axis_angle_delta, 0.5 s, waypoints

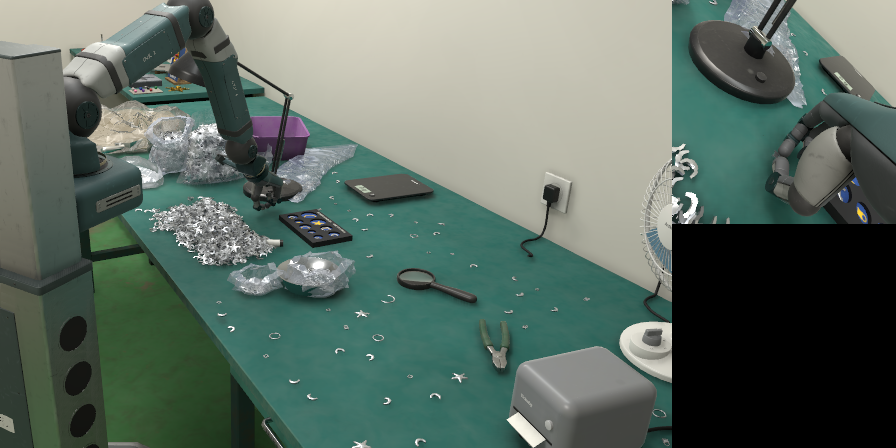R 648 -50 9, 5 11 -99, 96 -28 2, 0, tips 18 35 106, 19 53 108, 6 44 68. Base. Camera -850 -986 715, 83 40 -39, 45 -89 5

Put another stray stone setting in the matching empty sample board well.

position: -3.0 -8.2 2.4; rotation: 0.18 -0.06 -0.98 11.3; thumb: 0.0 0.3 -0.1; index: 0.0 -0.2 -0.1; middle: 0.0 0.0 0.0
base: 0.0 0.0 0.0
